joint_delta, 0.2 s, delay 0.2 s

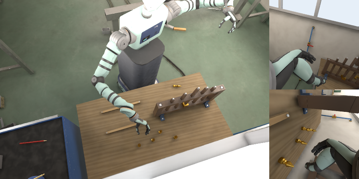R joints 22 60 -9 92 67 -43 -47, 595 -448 127, 64 -45 -62, 57 82 0, 34, tips 13 16 104, 17 62 105, 4 62 105. L joints -3 71 46 114 129 -78 74, 408 387 384, 23 -84 -50, -97 -26 0, 56, tips 13 -5 104, 18 -74 106, 4 -74 105. Torso joints 248. Base. Camera 710 -614 1224, -33 26 -91, 60 80 1

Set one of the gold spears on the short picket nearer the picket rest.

R524471473366597563321500t500500500i500500500m500500500 L500500502500501499500499t500500500i500500500m500500500 B500500500
